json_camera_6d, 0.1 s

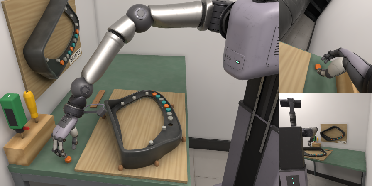R -225 181 775, 2 87 49, -61 40 -68, 26, tips 12 20 104, 20 59 106, 6 59 106, -8 34 55. Base. Camera 583, -1 -87 -49
{"arm": {"position": [-0.225, 0.181, 0.775], "rotation": [0.789, 0.287, -0.543, -0.614, 0.399, -0.681], "gripper": 0.026, "thumb": [0.012, 0.020, 0.104], "index": [0.020, 0.059, 0.106], "middle": [0.006, 0.059, 0.106], "ring": [-0.008, 0.034, 0.055]}, "base": [0.000, 0.000, 0.000]}

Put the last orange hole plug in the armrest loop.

{"arm": {"position": [-0.232, 0.193, 0.781], "rotation": [0.785, 0.295, -0.545, -0.619, 0.392, -0.680], "gripper": 0.026, "thumb": [0.012, 0.020, 0.104], "index": [0.020, 0.058, 0.106], "middle": [0.006, 0.059, 0.106], "ring": [-0.008, 0.034, 0.055]}, "base": [0.000, 0.000, 0.000]}
